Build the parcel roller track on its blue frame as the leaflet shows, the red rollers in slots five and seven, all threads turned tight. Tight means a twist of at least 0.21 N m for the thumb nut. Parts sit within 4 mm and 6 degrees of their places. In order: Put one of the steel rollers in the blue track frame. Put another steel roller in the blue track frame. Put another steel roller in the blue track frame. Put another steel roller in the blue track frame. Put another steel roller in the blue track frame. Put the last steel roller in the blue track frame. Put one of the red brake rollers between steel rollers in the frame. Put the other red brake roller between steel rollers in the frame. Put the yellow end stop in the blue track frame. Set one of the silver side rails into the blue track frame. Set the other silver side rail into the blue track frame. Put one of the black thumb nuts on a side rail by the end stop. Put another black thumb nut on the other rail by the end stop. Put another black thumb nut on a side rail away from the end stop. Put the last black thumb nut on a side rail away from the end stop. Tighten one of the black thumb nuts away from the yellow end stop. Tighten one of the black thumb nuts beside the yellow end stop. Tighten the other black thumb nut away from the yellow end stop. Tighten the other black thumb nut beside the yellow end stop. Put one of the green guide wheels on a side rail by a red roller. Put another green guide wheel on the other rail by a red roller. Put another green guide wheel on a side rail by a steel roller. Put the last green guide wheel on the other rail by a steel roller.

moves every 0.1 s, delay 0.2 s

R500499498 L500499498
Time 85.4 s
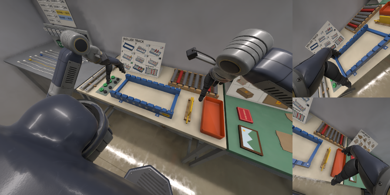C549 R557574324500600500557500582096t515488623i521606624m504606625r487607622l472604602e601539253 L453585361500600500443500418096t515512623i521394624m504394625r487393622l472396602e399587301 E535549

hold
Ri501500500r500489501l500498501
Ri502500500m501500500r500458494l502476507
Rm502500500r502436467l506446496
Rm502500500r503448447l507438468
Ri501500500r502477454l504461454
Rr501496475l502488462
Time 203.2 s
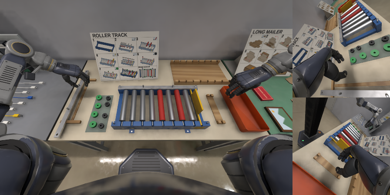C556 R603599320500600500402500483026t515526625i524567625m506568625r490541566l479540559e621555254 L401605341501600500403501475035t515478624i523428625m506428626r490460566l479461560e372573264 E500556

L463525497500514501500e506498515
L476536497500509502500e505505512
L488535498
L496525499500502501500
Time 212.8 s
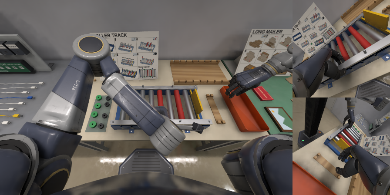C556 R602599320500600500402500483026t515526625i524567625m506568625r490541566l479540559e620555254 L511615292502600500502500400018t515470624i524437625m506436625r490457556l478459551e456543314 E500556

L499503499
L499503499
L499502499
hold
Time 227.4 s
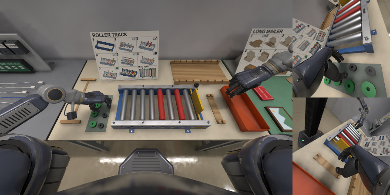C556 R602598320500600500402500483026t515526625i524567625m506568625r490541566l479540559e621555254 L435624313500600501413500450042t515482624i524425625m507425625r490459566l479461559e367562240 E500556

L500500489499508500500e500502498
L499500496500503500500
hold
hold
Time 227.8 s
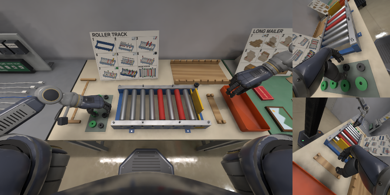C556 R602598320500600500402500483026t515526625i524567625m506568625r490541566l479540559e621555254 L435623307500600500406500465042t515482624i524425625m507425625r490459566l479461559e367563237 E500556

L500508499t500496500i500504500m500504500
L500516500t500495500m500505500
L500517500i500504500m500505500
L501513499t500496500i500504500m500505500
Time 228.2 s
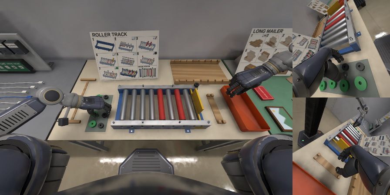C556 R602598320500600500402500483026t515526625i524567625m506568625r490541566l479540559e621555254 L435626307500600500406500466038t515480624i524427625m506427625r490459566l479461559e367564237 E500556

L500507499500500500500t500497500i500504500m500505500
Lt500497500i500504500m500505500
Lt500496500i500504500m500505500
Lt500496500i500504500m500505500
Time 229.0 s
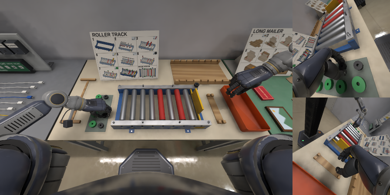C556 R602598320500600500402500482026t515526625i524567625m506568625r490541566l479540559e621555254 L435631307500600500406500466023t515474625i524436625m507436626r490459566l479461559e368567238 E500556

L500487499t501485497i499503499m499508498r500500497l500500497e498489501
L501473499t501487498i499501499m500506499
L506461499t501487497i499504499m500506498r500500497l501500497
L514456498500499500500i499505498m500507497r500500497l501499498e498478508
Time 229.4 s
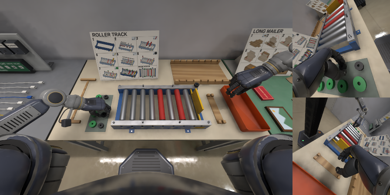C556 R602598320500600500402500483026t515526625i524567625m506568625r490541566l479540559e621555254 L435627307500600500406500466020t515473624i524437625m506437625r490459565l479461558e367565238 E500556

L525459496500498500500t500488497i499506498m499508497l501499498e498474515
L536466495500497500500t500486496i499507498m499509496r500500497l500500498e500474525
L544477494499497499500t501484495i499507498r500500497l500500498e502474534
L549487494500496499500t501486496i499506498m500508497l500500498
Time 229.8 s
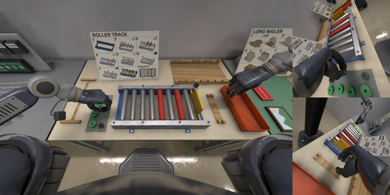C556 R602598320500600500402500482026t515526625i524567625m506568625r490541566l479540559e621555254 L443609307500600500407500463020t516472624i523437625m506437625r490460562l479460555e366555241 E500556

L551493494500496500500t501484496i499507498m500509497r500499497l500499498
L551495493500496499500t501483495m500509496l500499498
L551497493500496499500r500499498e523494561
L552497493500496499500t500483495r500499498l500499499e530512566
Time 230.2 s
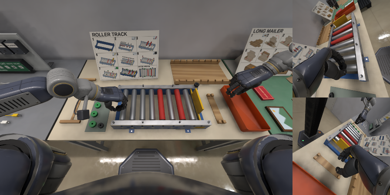C556 R602597320500600500402500482026t515526625i524567625m506568625r490541566l479540559e621555254 L465603304499600500409499459020t516472624i524437625m506437625r490459558l478459553e369543260 E500556

L552497493500496499500e539509565
L551497493501495500500
L551497493501495500500
L552497493500496499500
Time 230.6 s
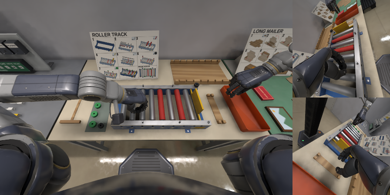C556 R602598320500600500402500482026t515526625i524567625m506568625r490541566l479540559e621555254 L491602301499600500412499453019t515472624i524437625m506437625r490458556l478458551e390542294 E500556

L551497493500496499500e561498537
L550497493500496499500e563496528
L550497493500496500500e563496521
L551497493501496500500e562498515
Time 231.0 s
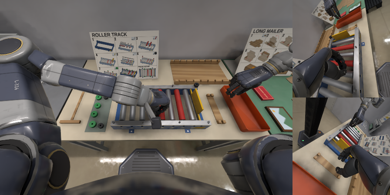C556 R602598320500600500402500482026t515526625i524567625m506568625r490541566l479540559e620555254 L511601299500600500415500448019t515472624i524437625m506437625r490458556l478458551e410541309 E500556

L551497492501496499500e560499508
L550497492500496499500e558500502
L550496493500497500500e555501498
L550497493500497500500e553503494
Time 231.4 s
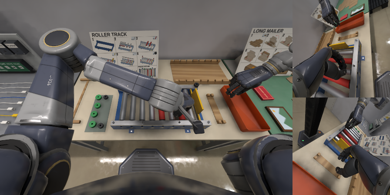C556 R602598320500600500402500483026t515526625i524567625m506568625r490541566l479540559e620555254 L534600296500600500418500443019t515472624i524437625m506437625r490458556l478458551e438540315 E500556

L550497493501496499500e551504490
L550499493501496499500e549503486
L544507494501497499500
L535516495500498499500
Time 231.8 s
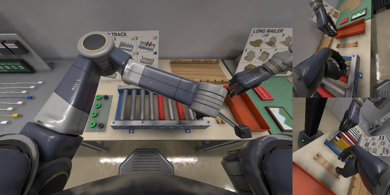C556 R602598320500600500402500482026t515526625i524567625m506568625r490541566l479540559e620555254 L556599293500600500421499438019t515472624i524437625m506437625r490458556l478458551e462541313 E500556

L520521497500498499500
L507521499
L501513499
hold
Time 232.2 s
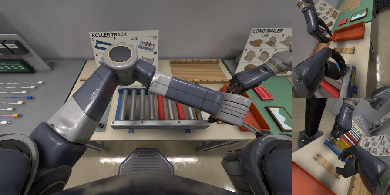C556 R602598320500600500402500483026t515526625i524567625m506568625r490541566l479540559e620555254 L569607292500600499424499435019t515472624i524437625m506437625r490458556l478458551e476545307 E500556

hold
hold
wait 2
L498499500
hold
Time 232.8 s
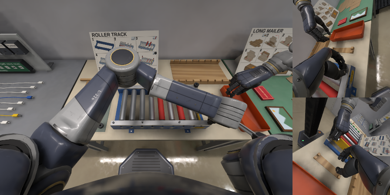C556 R602598320500600500402500482026t515526625i524567625m506568625r490541566l479540559e620555254 L570609292500600500424500435019t515472624i524437625m506437625r490458556l478458551e477548307 E500556

hold
L499499499
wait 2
L499501499
L499503499e502500499
L499504498e502500499
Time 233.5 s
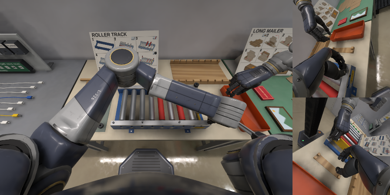C556 R602598320500600500402500482026t515526625i524567625m506568625r490541566l479540559e620555254 L570609292500600500424500435019t515472624i524437625m506437625r490458556l478458551e477548307 E500556

L500504498e502501499
L499504499
L499504500
L499504499
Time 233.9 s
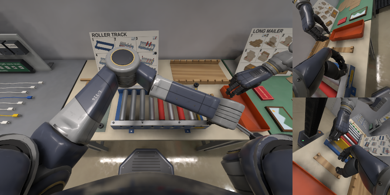C556 R602598320500600500402500482026t515526625i524567625m506568625r490541566l479540559e620555254 L570611292500600500424500436019t515472624i524437625m506437625r490458556l478458551e477548307 E500556

L499504499
hold
L499500499
hold
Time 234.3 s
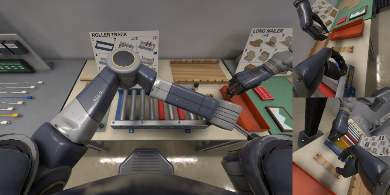C556 R602598320500600500402500482026t515526625i524567625m506568625r490541566l479540559e620555254 L570613292500600500424500436019t515472624i524437625m506437625r490458556l478458551e478549307 E500556

hold
Le501508500
Re501501501 Le499524501
Le498535501
Le499540498
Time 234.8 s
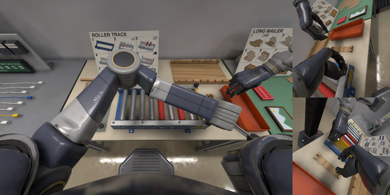C556 R602598320500600500402500482026t515526625i524567625m506568625r490541566l479540559e620555254 L570613292500600500424500435019t515472624i524437625m506437625r490458556l478458551e478550307 E500556

Le499541495
Le501538492
Le502536489
Le504535486
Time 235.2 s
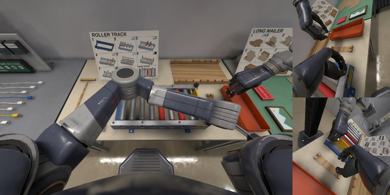C556 R602598320500600500402500483026t515526625i524567625m506568625r490541566l479540559e620554254 L570613292500600499424500435019t515472624i524437625m506437625r490458556l478458551e477567307 E500556

Le504534484
Le505532482
Le505529480
Le506527478
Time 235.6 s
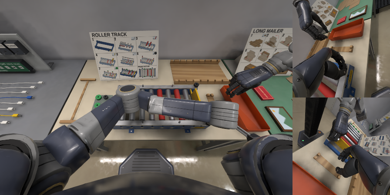C556 R602598320500600500402500482026t515526625i524567625m506568625r490541566l479540559e620554254 L570613292500600500424500435019t515472624i524437625m506437625r490458556l478458551e477582301 E500556

Le507525477
Le507522477
Le508520475
Le508518474
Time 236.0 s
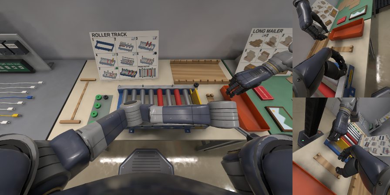C556 R602598320500600500402500482026t515526625i524567625m506568625r490541566l479540559e620554254 L570613292500600499424500435019t515472624i524437625m506437625r490458556l478458551e480595292 E500556

Le508515474
Le509513474
Le509511474
Le509509474
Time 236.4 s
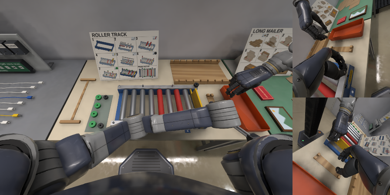C556 R602598320500600500402500483026t515526625i524567625m506568625r490541566l479540559e620554254 L570613292500600499424500436019t515472624i524437625m506437625r490458556l478458551e483603281 E500556

Le509507474
Le509506474
Le509504474
Le509502474
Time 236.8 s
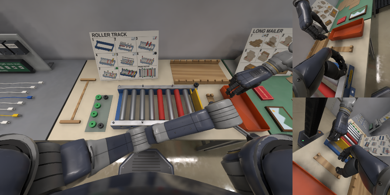C556 R602598320500600500402500482026t515526625i524567625m506568625r490541566l479540559e620554254 L570613292500600499424500435019t515472624i524437625m506437625r490458556l478458551e486608269 E500556

Le510500474
Le510499474
Lt500485496r500499500e510497474
Lt500493498i499503499m500504498e507496481
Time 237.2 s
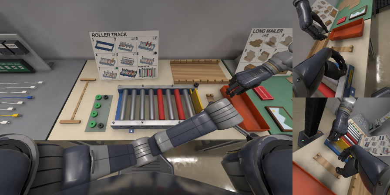C556 R602598320500600500402500482026t515526625i524567625m506568625r490541566l479540559e620554254 L570613292500600499424500436019t515472624i524437625m506437625r490458556l478458551e490609257 E500556

L499499499t500501500i500499500m500499500r500501500
Lt500502500i500498500m500498500r500501500
Lt500503500i500497500m500497500
L498490499t500503500i500496500m500496500
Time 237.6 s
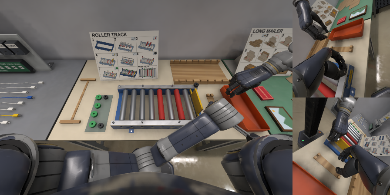C556 R602598320500600500402500483026t515526625i524567625m506568625r490541566l479540559e620554254 L570613292500600500424500435021t515473624i523437625m506437625r490458556l478458551e493608249 E500556

L497477499t500508500i500491500m500490500r500501502l500501502
L487471501i500491500m500491500r500501504l501502503
L471472504500499500500t500505500l501502506
L458481507r500500506l500500504
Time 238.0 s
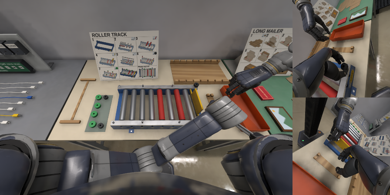C556 R602598320500600500402500482026t515526625i524567625m506568625r490541566l479540559e620554254 L569608292500600500424500435030t515477624i524432625m506431625r490459557l478458551e494606250 E500556

L450493508500498501500l500500503
L447500508500498501500r500500504l500500502e484516501
L446502508500498500500e483515500
L447501507500498501500r500500502e485512499
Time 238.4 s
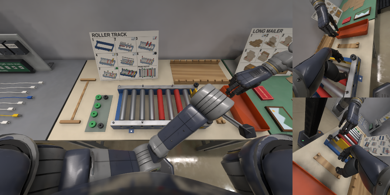C556 R602598320500600500402500483026t515526625i524567625m506568625r490541566l479540559e620555254 L553600295501600500425501434042t515482624i524425625m506425625r490460563l478460557e492609252 E500556

L447501508500498501500l500500501e486510500
L446502508
L446502508499498501500
L451500508500498501500l501501501e502500492
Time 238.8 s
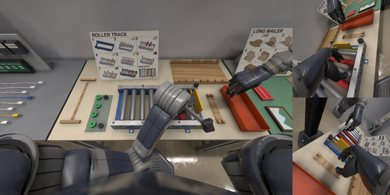C556 R602598320500600500402500482026t515526625i524567625m506568625r490541566l479540559e620554254 L530601299501600500427501432042t515482624i524425625m506425625r490460566l478460558e484615252 E500556

L456500507e520490476
L459501505500499500500e528482475
L455501505500498501500e533474480
L449502505500498501500e539463489
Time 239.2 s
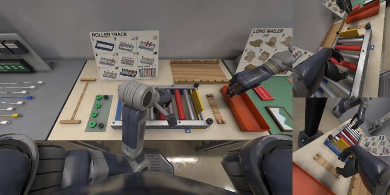C556 R602598320500600500402500482026t515526625i524567625m506568625r490541566l479540559e620554254 L509601303501600500429501430042t515482624i524425625m506425625r490460566l479461560e485615248 E500556

L446502504500498501500e541454502
L446502503500498501500e539446518
L446502501500498501500e533439534
L446502498e523435548
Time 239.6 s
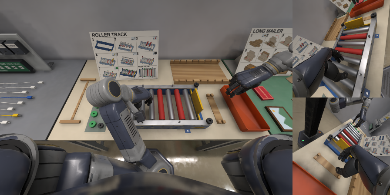C556 R602598320500600500402500483026t515526625i524567625m506568625r490541566l479540559e620554254 L487602305501600500431501428042t515482624i524425625m506425625r490460566l479461560e501600244 E500556

L446501495500498502500e508434559
L445501492e492435568
L447502486499498501500e475439571
L449503481e460445569
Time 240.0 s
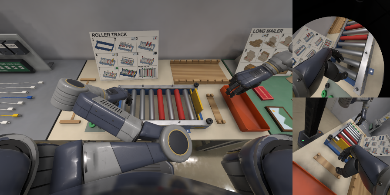C556 R602598320500600500402500483026t515526625i524567625m506568625r490541566l479540559e620554254 L464603305501600501433501426042t515482624i524425625m506425625r490460566l479461560e510572264 E500556

L452510478500499501500e448456564
L456518478500499501500e438469556
L467530483e443479541
L479538489e453484527
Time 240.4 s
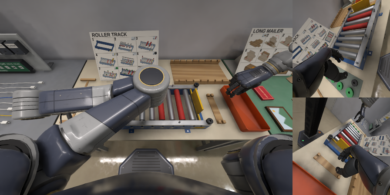C556 R602598320500600500402500482026t515526625i524567625m506568625r490541566l479540559e620554254 L443605297501600500435501424042t515482624i524425625m506425625r490460566l479461560e494549295 E500556

L489534494e468490516
L496525497e484500508
L499514498500499500500
hold
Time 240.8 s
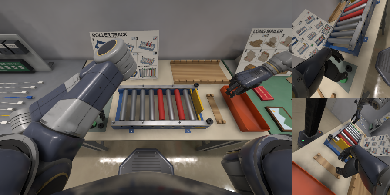C556 R602598320500600500402500482026t515526625i524567625m506568625r490541566l479540559e621555254 L433620292500600500435500424042t515482624i524425625m506425625r490460566l479461560e472543309 E500556

hold
hold
L499508500t500496500i500503500m500503500
L499516500t500495500i500504500m500504500
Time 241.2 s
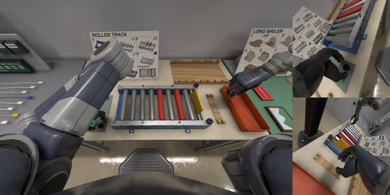C556 R602598320500600500402500483026t515526625i524567625m506568625r490541566l479540559e620555254 L433623292500600500436500423042t515482624i524425625m506425625r490460566l479461560e470544310 E500556

L499517500t500495500i500504500m500504500
L499514500t500495500i500504500m500504500
L499508499t500496500i500504500m500504500
Lt500496500i500504500m500504500
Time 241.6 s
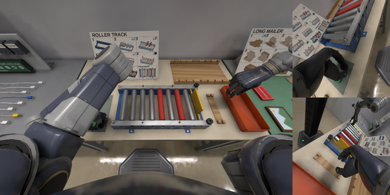C556 R602598320500600500402500482026t515526625i524567625m506568625r490541566l479540559e620555254 L433630293500600500436500423034t515477624i524429625m506429625r490460566l479461560e469548311 E500556

Lt500496500i500504500m500504500
Lt500496500i500504500m500504500
Lt500495500i500504500m500504500
Lt499500500i500505500m500504500
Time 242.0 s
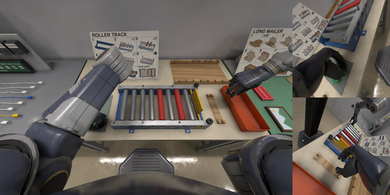C556 R602598320500600500402500482026t515526625i524567625m506568625r490541566l479540559e620555254 L433631293500600500436500423024t515473625i524434625m506434625r490460566l479461560e468550312 E500556

Lt500495499i500502500m500501500
L499498499t501489496i499504498m500504498r500500498l500500498
L499486500t502481494i499506498m500506497r500500497l500500497e505488497
L500471501500501500500m500507497l501500497e511476493
L502459506i499509498m500508497r500500497l501500497e521467486
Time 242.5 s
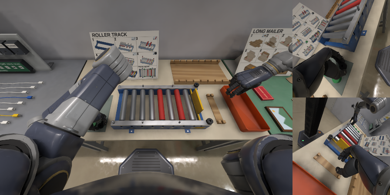C556 R602598320500600500402500483026t515526625i524567625m506568625r490541566l479540559e620555254 L433630293500600500436500423021t515472625i524435626m506435625r490460566l479461559e468549312 E500556

L505454513500501500500t501485496r500500497e530462477
L509458525500502500500i498509497l500500498e537468469
L512465535500503500500r500500497l500500498e541492469
L515476544500504500500e540514475
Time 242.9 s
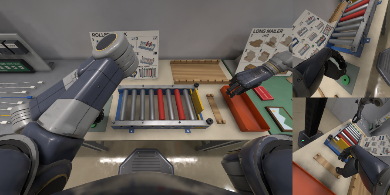C556 R602598320500600500402500482026t515526625i524567625m506568625r490541566l479540559e620554254 L434614296500600500435500424019t516470624i524435626m506435625r491460562l479461556e477536305 E500556

L518486548500505500500t502484495r499500497l500499498e529518481
L519491550500505499500e519513487
L518493551501505499500e510508493
L518495551501504500500r500499498l500499499e504502496
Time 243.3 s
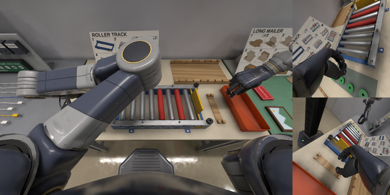C556 R602598320500600500402500483026t515526625i524567625m506568625r490541566l479540559e620554254 L441602314499600500431499428020t515471624i524436625m506436625r491460559l479461553e492537294 E500556

L518497550501504500500e502501499
L517504545501504500500e497505504
L514514539501504499500r500498499l500499499e495509508
L508521525
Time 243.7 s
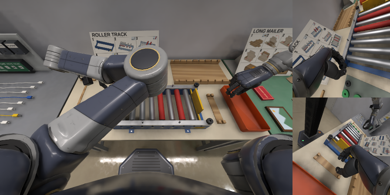C556 R602598320500600500402500482026t515526625i524567625m506568625r490541566l479540559e620554254 L449600337499600499426499433020t515470624i524436625m506436625r490459557l478459552e495539292 E500556

L503522510
L500515501
L499505499501500500500
hold
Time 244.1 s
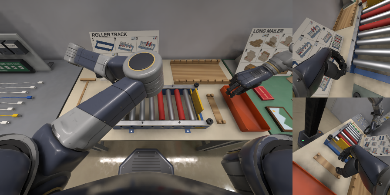C556 R602598320500600500402500482026t515526625i524567625m506568625r490541566l479540559e620554254 L454607348500600499423499436020t515470624i524436625m506436625r490458556l478458551e493543295 E500556

hold
hold
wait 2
L499500499
hold
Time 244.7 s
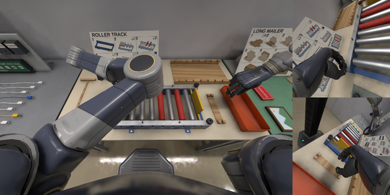C556 R602598320500600500402500482026t515526625i524567625m506568625r490541566l479540559e620554254 L454609348500600500423500436020t515470624i524436625m506436625r490457556l478458551e493544295 E500556

L499500499
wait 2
L499500499
L498502499
L498504499
L499504499
L499504499
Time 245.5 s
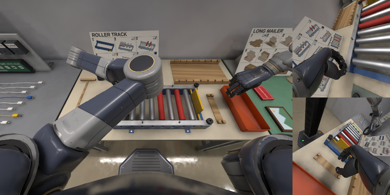C556 R602598320500600500402500482026t515526625i524567625m506568625r490541566l479540559e620554254 L454610348500600500423500436020t515470624i524436625m506436625r490457556l478458551e493545295 E500556

L499504499
L499504499
L499504499
L499503499
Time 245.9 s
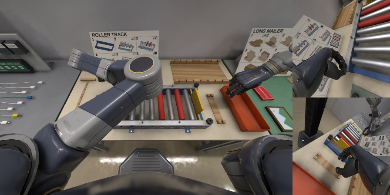C556 R602598320500600500402500482026t515526625i524567625m506568625r490541566l479540559e620554254 L454612348500600500423500436020t515470624i524436625m506436625r490457556l478458551e493546295 E500556

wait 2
Lt501492498i499504499m500504499
Lt500501500i500501500m500501500
L499499499t500502500i500499500m500499500
L499498499t500502500i500497500m500497500
L498488498t500503500i500496500m500496500e501491498
